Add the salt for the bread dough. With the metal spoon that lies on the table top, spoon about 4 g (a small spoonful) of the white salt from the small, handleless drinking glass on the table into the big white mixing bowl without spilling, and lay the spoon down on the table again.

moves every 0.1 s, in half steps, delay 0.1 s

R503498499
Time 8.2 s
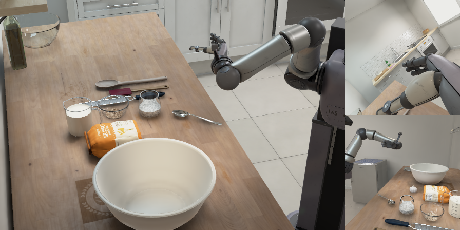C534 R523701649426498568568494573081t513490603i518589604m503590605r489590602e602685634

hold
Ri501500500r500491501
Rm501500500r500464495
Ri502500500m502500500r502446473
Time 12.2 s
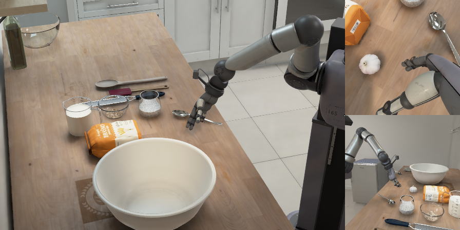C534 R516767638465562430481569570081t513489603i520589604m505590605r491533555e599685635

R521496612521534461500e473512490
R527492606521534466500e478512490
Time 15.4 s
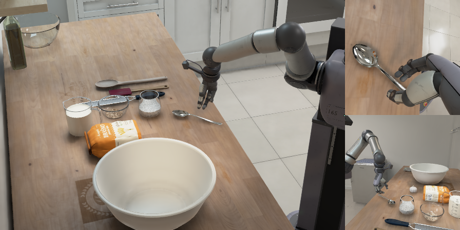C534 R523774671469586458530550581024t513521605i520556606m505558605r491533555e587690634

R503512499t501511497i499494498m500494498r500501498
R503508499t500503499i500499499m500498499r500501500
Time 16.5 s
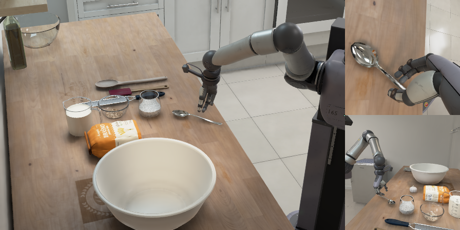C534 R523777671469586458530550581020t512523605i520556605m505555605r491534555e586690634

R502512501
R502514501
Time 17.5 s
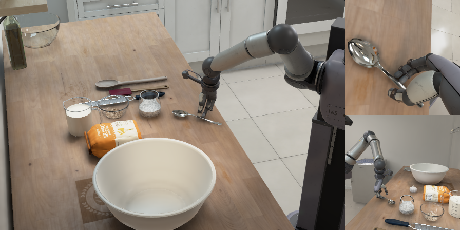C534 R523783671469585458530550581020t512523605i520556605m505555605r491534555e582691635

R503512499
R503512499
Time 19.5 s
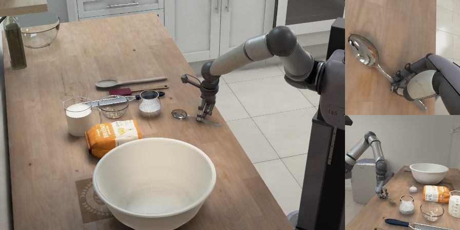C534 R522785669469586458530550581000t512533604i520544605m505545605r491534555e581693634

Rt507537475m499480487
R500502496r500500498
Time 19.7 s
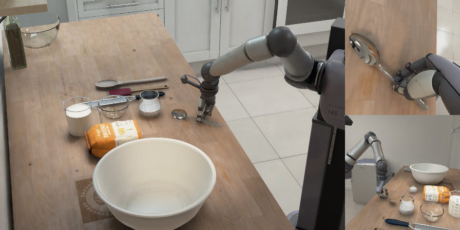C534 R522785668469585458530550581000t512536603i519544604m505545605r491534553e581693633

Rr500500498
Rr500500498
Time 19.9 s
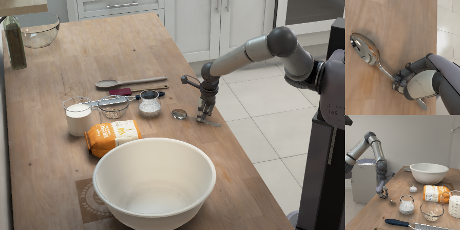C534 R522785668469585458530550581000t512536603i519544604m505545605r491534552e581693633

hold
Rr500501498
hold
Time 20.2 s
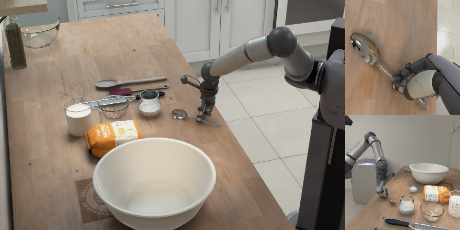C534 R522785668469585458530550581000t512536603i519544604m505545605r491535549e581693633

R501498498
R499494497t507535476r500501498
R499482497498502499500
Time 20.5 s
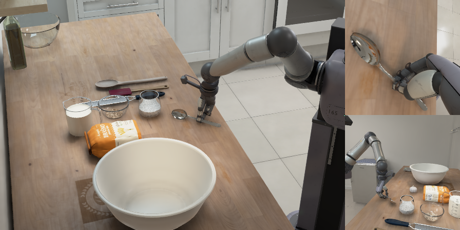C534 R522785668470586458530550581000t512536603i519544604m505545605r491535549e581693633

R498468499496502500500
R500450500492504498500
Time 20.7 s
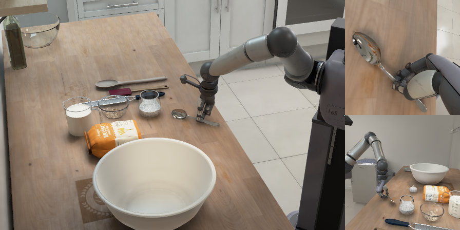C534 R521783667470585458530551580000t513536603i519544605m505544604r491536547e582692633

R501436503488506498500
R495428504481510497500i496480489
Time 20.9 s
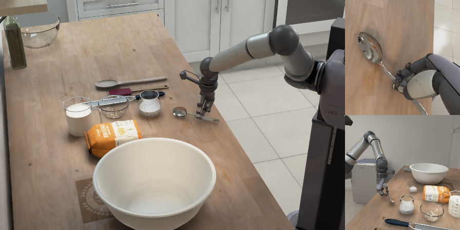C534 R521778667470584455532553578000t513536603i519545605m505543604r491536547e584691635

R490424506477512497500
R480424507472516494500
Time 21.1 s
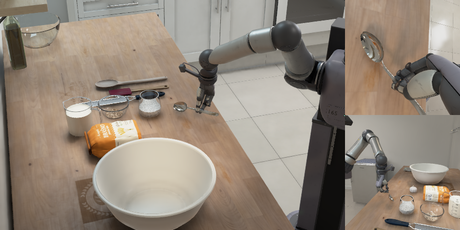C534 R521774668469582452534556575000t514536603i519545605m505543604r491536547e585689636

R470426509465518493500
R462428511462520491500
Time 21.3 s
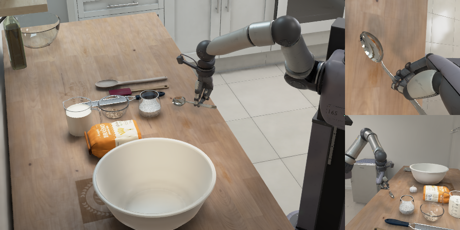C534 R518766668468577445540563566000t514536603i520545605m505543604r491536547e584686642

R458430511459520492500
R457432513459522492500t504535477
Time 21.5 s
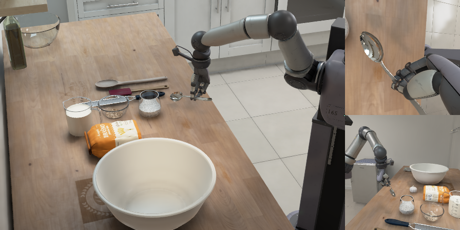C534 R514759669467571438546569556000t514536603i520545605m505543604r491536547e581684648

R458434511458522493500
R458440511459522492500
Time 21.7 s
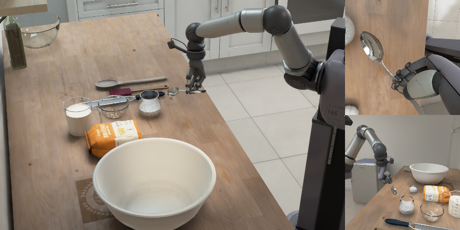C534 R511755670465566434550573547000t514536603i520545605m505543604r491536547e579683651

R458448511459520492500e460506560
R456460510459520492500e454516548
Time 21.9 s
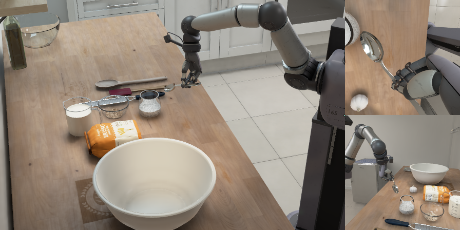C534 R506749671461557427555577531000t514536603i520545605m505543604r491536547e575683660

R456470510458522493500e455520546
R455478507458522493500
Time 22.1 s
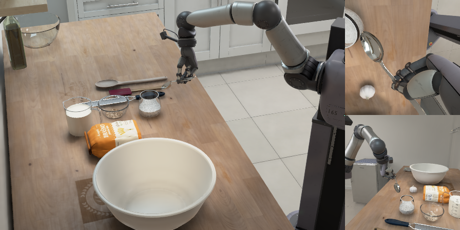C534 R502746672458549423559579518000t514536603i520545605m505543604r491536547e571684664

R457480508461522492500e461522552
R459482509461520492500e460528544
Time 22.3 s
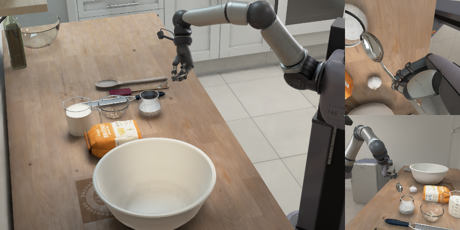C534 R498744672454540421561579504000t514536603i520545605m505543604r491536547e568686669

R459482509461520492500e463528544
R459484508461520492500e467526548
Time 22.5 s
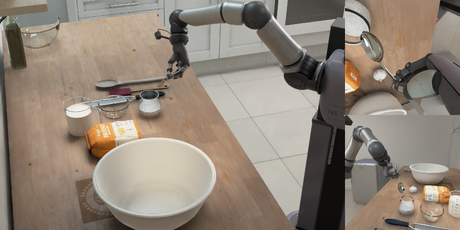C534 R494742673450532420563577492000t514536603i520545605m505543604r491536547e564689672

R460484506463520493500
R468486505469516495500
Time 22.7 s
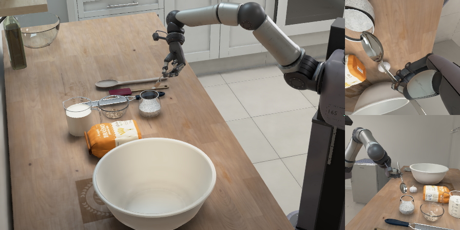C534 R490741674446524419564574479000t514536603i520545605m505543604r491536547e562690676

R478488504475514496500t503535477m498482488
R487492502
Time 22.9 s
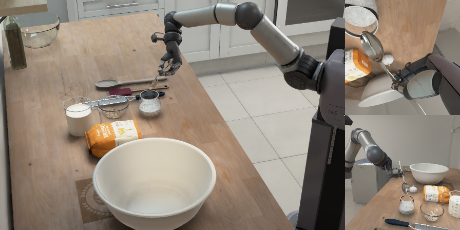C534 R488739674443519420564571471000t514536603i520545605m505543604r491536547e561692679

hold
hold
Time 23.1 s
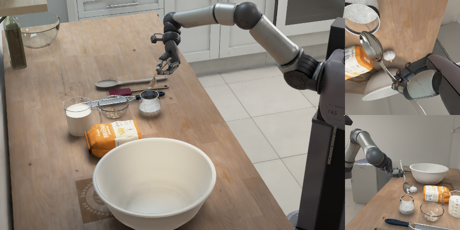C534 R487739675442517421564570468000t513536603i520545605m505543604r491536547e561692680

hold
R501506498502500501500
R500516500504500502500
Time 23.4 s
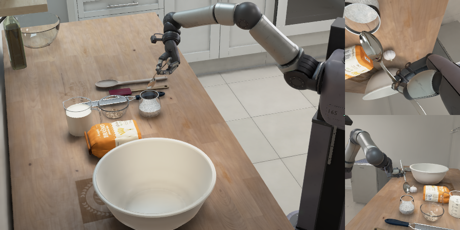C534 R487739675441517421564570468000t513536603i520545605m505543604r491536547e561692680

R499530502504500500500
R498542504505498498500
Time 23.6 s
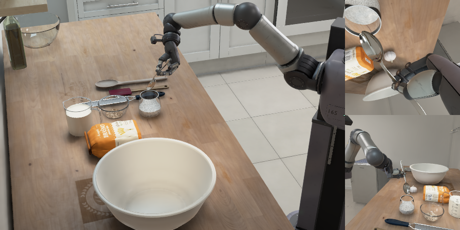C534 R487741675441518421564570468000t513536603i520545605m505543604r491536547e560693680

R495552504501500494500
R495556504497500489500
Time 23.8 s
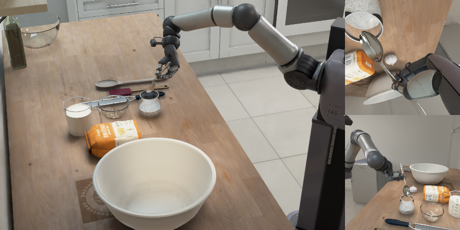C534 R486746675442519421565570470000t513536603i520545605m505543604r491536547e558694681

R496558503491502486500
R499554502490502485500
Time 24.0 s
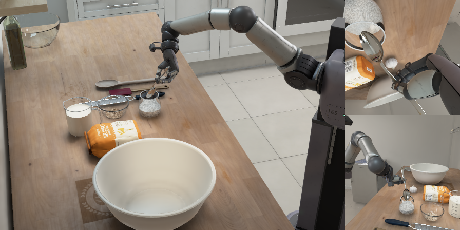C534 R486751676443520421567567468000t513536603i520545605m505543604r491536547e556697682

R499546502491504488500
R501538503492504489500t502535478m498482488
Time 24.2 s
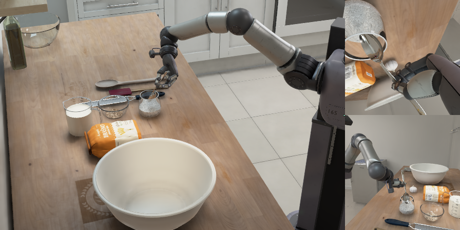C534 R485755676443520420570563465000t513536603i520545605m505543604r491536547e554700684

R502532501492504489500
R502528501494502490500
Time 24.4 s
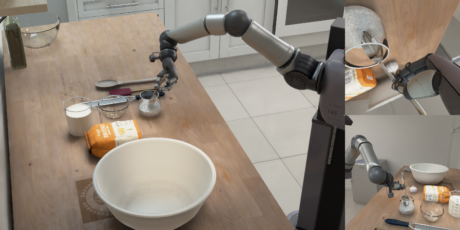C534 R485758676442520421571560463000t513535604i520544605m505544604r491536547e553702685

R501526498497502496500
R501524498504502502500
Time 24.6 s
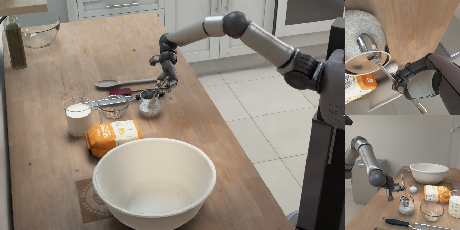C534 R485761676442520421572557462000t512535604i519543604m505544604r491536547e552703686

R502520496510500510500e498500483
R504516497518500517500
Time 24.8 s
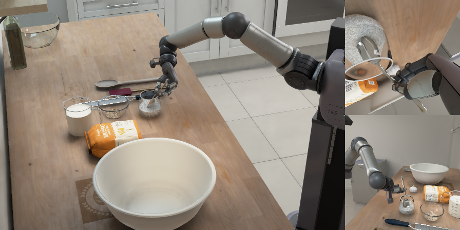C534 R485763676442520421571559463000t511535604i519543604m505544605r491536547e552703686

R505512496522500523500t505536476i496483490
R506506497524498527500
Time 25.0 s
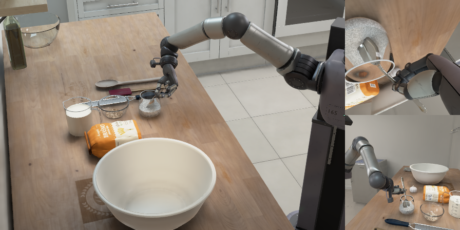C534 R485764676440521423567566467000t511535604i519543604m505544605r491536547e553702683

R506500497524498527500
R506496497526496528500
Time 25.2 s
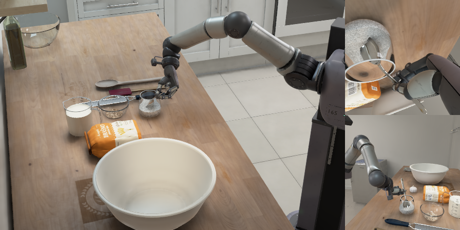C534 R486765676439522424562573472000t511535604i519543604m505544604r491536547e554699680

R507496495524498527500
R509494491526496528500
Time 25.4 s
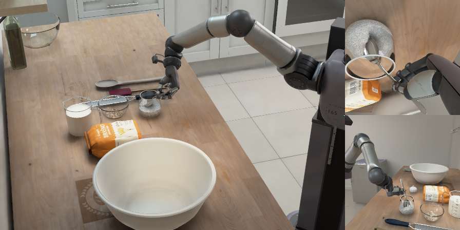C534 R486765676438523425556580478000t511535604i519544604m505544605r491536547e556697677

R510494490524496527500
R511494488526496528500
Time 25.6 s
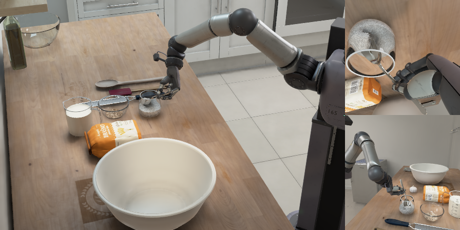C534 R487764675437523426549586485000t512535604i519544604m505544604r491536547e558694675

R513496489526498528500
R516496488526498528500
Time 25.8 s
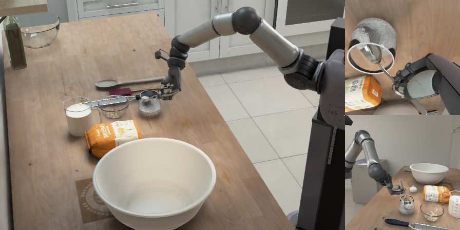C534 R487764674436523427542590492000t512535604i519544605m505544604r491536547e561692672

R517494486526500528500t504535477i496481489e530476457
R518494484526500528500e533478456
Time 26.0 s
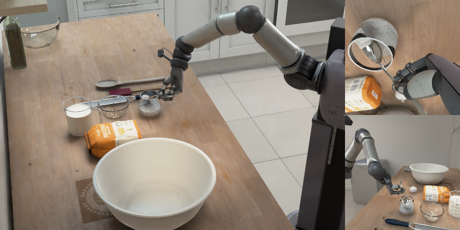C534 R489764673434523429535594499000t512535604i519544605m505544604r491536547e563690668

R515496485526500528500
R515496485526500528500
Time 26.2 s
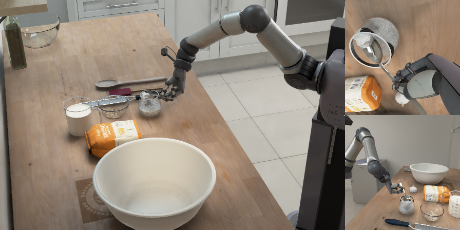C534 R490763672432523430527596506000t512535604i519544605m505544604r491536547e566688665

R513498489526500528500
R512498491526500528500
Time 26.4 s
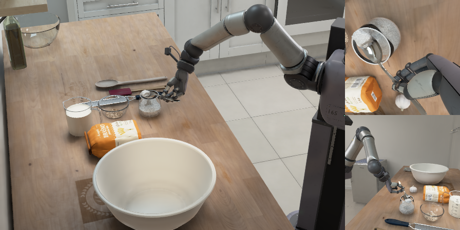C534 R490763671431523432521597511000t512535604i519544605m505544604r491536547e568687663

R509500491526500528500
R508498493527500526500
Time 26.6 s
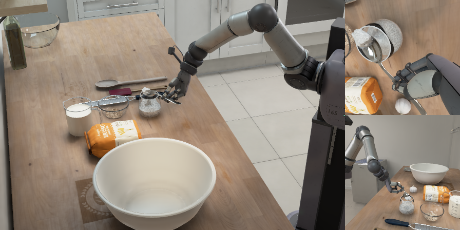C534 R491763670428522434511597521000t512535604i519544605m505544604r491536547e571685660

R507498495527500526500
R507496495525500525500e518496476
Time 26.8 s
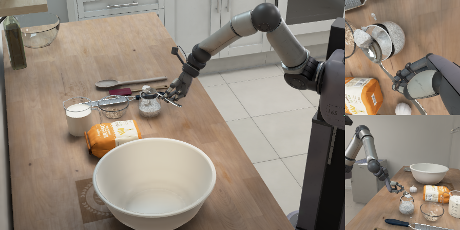C534 R492763670427522436503596528000t512535604i519544605m505544604r491536547e574684659

R506496497520500522500e512500477
R504496497515500515500
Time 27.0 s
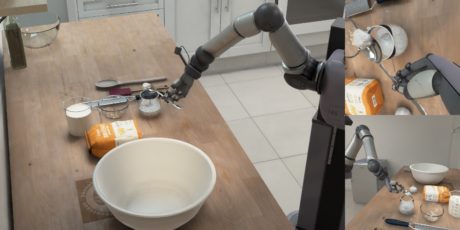C534 R492763670425521437496594535000t512535604i519544605m505544604r491536547e575684657

R503496499509500509500
hold
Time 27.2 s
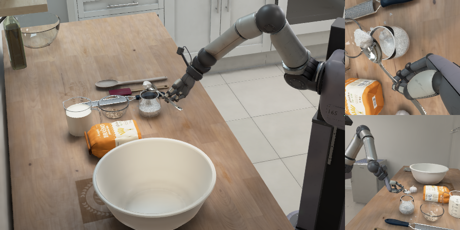C534 R492763670425520438493592538000t512535604i519544605m505544604r491536547e576684655

hold
hold
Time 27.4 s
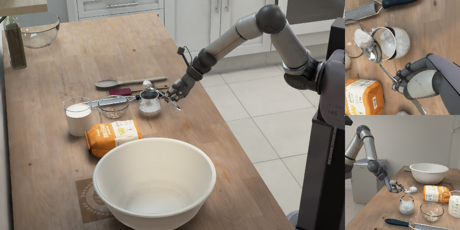C534 R492763670424520438493592538000t512535604i519544605m505544604r491536547e576684655

hold
hold
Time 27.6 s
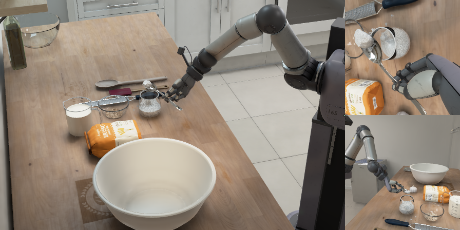C534 R492763670424520438493592538000t512535604i519544605m505544604r491536547e576684655

R500490487
R501480473499498502500
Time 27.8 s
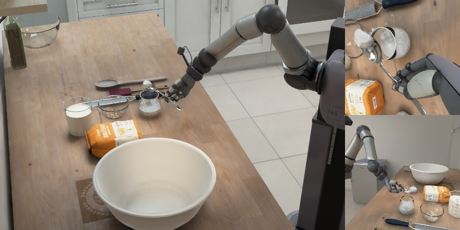C534 R492763669424520438493592538000t512535604i519544605m505544604r491536547e576684655

R501468455498496504500
R505458441496494503500
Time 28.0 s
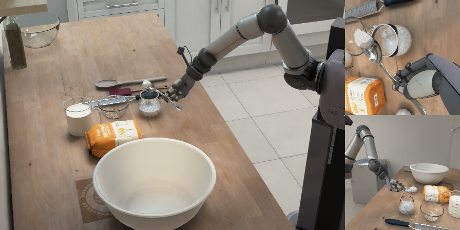C534 R492760666425519437492592538000t512535604i519544605m505544604r491536547e578683654

R508448427496492503500
R511440417495490502500
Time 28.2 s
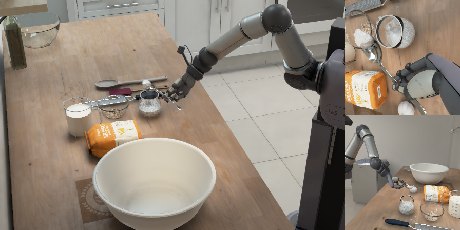C534 R492756660426518435491593537000t512535604i519544605m505544604r491536547e582682652

R515436408495490502500
R519436406495490502500e563494464
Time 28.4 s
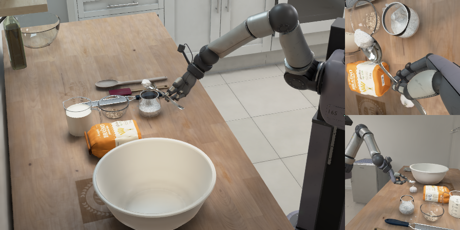C534 R494751653428517433489593535000t512535604i519544605m505544604r491536547e587681650

R523438403495490502500e562498461
R525444400495490502500
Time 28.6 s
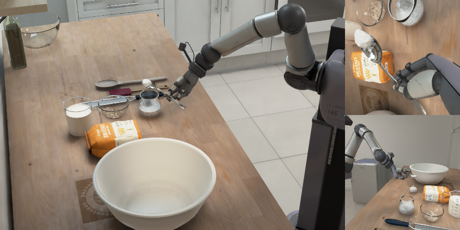C534 R495746645430515431488594533000t512535604i519544605m505544604r491536547e592680646

R526456393496490500500
R525466386495488497500
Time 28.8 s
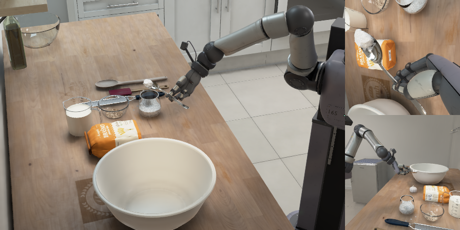C534 R497742638431514429487594532000t512535604i519544605m505544604r491536547e595681644

R524478381494488494500
R522484375494488494500e526520460
